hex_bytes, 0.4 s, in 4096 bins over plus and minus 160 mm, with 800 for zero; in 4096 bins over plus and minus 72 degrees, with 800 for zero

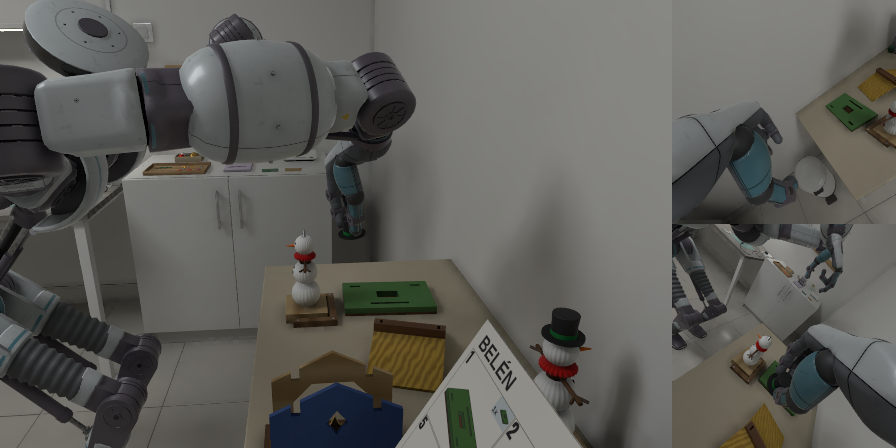R 24 278 811, 10 99 6, -28 -3 96, 21, tips 22 37 153, 34 79 154, 9 79 154. L -124 200 1231, 0 100 1, -100 0 -1, 41, tips 22 -16 147, 22 -101 148, 9 -54 93. Base. Camera 522, 0 33 94, 100 1 0

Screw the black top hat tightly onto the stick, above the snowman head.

8799C88077DE827633F1F80C818800800800800800800800800800800800800800A74800800800800800800800800800800800800
